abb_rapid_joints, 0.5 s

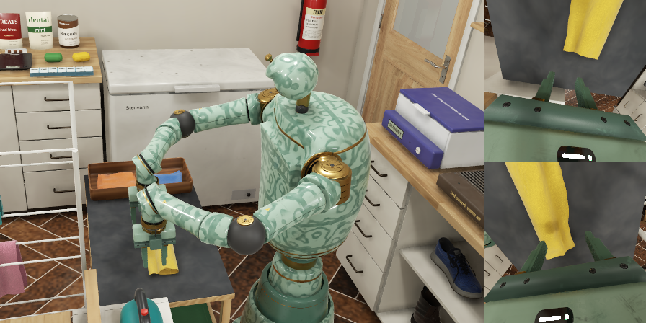R joints 83 14 -82 80 113 -112 13, 518 -44 75, -2 0 -100, 100 -4 -2, 74. L joints 92 32 -92 88 118 -103 -4, 528 164 88, -2 0 -100, -100 3 2, 40. Torso joints 318. Base. Camera 712 1371 1132, -28 -82 -50, -96 28 8
T_ROB_R: MoveAbsJ [83.4,14.2,-82.4,79.5,113.0,-112.2,13.2], vmax, fine, tool0;
T_ROB_R: g_MoveTo 74.2;
T_ROB_L: MoveAbsJ [91.5,32.5,-91.7,87.7,118.1,-103.0,-3.9], vmax, fine, tool0;
T_ROB_L: g_MoveTo 40.1;
Set_torso [318.4];
Set_base [0.0,0.0,0.0];

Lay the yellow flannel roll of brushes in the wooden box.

T_ROB_R: MoveAbsJ [83.7,13.3,-83.8,83.9,112.4,-111.5,18.2], vmax, fine, tool0;
T_ROB_L: MoveAbsJ [93.5,39.9,-92.3,98.4,119.1,-103.6,0.6], vmax, fine, tool0;
Set_base [-0.1,0.0,0.0];
